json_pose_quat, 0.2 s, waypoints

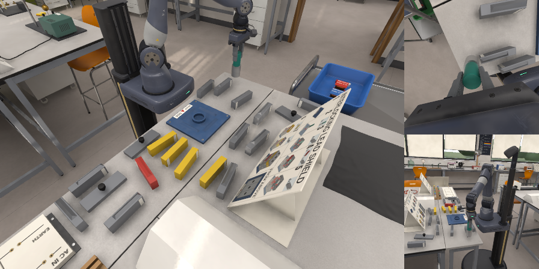R 333 295 146, 0 -1 -100, -3 -100 1, 35. Base. Camera 820 -595 644, -44 54 -72, 79 61 -3
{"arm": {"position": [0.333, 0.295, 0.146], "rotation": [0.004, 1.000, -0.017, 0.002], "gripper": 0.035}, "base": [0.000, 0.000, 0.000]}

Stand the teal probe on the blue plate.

{"arm": {"position": [0.337, 0.269, 0.176], "rotation": [0.005, 1.000, -0.024, 0.001], "gripper": 0.000}}
